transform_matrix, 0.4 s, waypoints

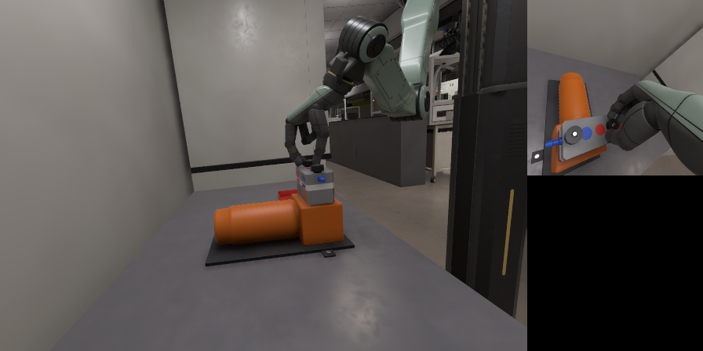R 441 393 183, 1 0 -100, 92 -40 0, 21, tips 19 36 148, 32 75 150, 8 77 149, -13 51 68. Camera 391 964 260, 27 -94 -19, -96 -26 -10
matrix: 0.397 0.918 0.007 0.441 0.918 -0.397 0.004 0.393 0.007 0.005 -1.000 0.183; gripper: 0.021; thumb: 0.019 0.036 0.148; index: 0.032 0.075 0.150; middle: 0.008 0.077 0.149; ring: -0.013 0.051 0.068

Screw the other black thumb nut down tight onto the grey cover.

matrix: -0.038 0.999 0.003 0.441 0.999 0.038 -0.001 0.391 -0.001 0.003 -1.000 0.182; gripper: 0.024; thumb: 0.019 0.035 0.148; middle: 0.008 0.079 0.149
